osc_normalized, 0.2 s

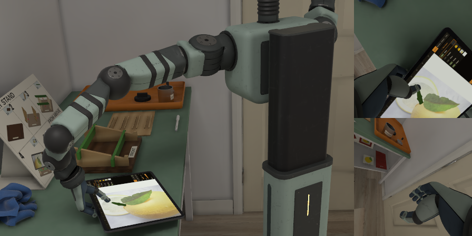R 432 -371 157, 0 0 -100, 98 18 0, 38, tips 12 14 104, 17 65 106, 3 64 105, -11 65 102. L -26 588 49, -4 -87 -48, -4 -48 88, 2, tips 13 -35 103, 17 -50 104, 3 -50 105, -10 -51 102. Base. Camera -1052 805 688, 85 -37 -37, -42 -91 -6

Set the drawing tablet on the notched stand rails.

[0.004, -0.003, -0.003, 0.000, 0.000, 0.000, 0.05, 0.000, 0.000, 0.000, 0.000, 0.000, 0.000, 0.000, 0.000, 0.000, 0.000, 0.000, 0.000, 0.000, -0.049, 0.168, 0.117, 0.003, -0.001, 1.00, 0.000, 0.000, 0.000, 0.000, 0.000, 0.000, 0.000, 0.000, 0.000, 0.002, 0.008, -0.003, 0.000, 0.000, 0.000]
